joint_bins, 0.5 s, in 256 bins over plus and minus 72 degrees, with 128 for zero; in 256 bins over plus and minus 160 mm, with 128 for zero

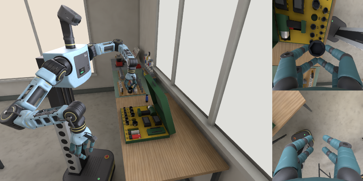R joints -33 51 40 119 62 -105 112, 302 -477 260, 0 0 -100, -34 -94 0, 24, tips 18 -20 131, 19 21 131, -19 20 131, -19 -20 131. L joints 99 54 -113 115 95 -74 85, 398 193 270, -11 -6 -99, -89 -45 13, 35, tips 19 24 131, 19 -27 131, -19 -5 125, -19 5 125. Torso joints 851. Base. Camera 605 -919 812, -12 88 -45, 99 13 -1

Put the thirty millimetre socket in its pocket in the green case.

128 128 128 128 128 128 128 55 128 128 128 128 128 128 128 128 128 128 128 128 109 103 128 97 130 140 57 46 128 128 128 128 128 128 128 128 128 128 128 128 129 128 128 128
